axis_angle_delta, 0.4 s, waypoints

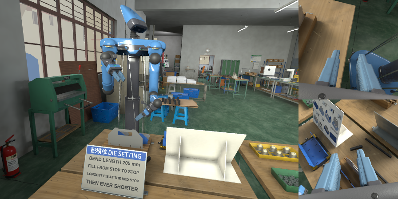R 621 -56 1356, 54 55 -64, 71 -71 0, 32. L 369 62 994, -14 -74 -66, -98 18 0, 32. Base. Camera 1766 59 1484, -97 7 -22, 6 100 4

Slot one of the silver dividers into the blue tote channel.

right position: -0.1 -0.2 0.0; rotation: 0.73 -0.67 -0.10 0.1
left position: -0.1 -0.1 0.0; rotation: 0.53 -0.82 0.20 0.1
base: 1.8 2.6 -2.3
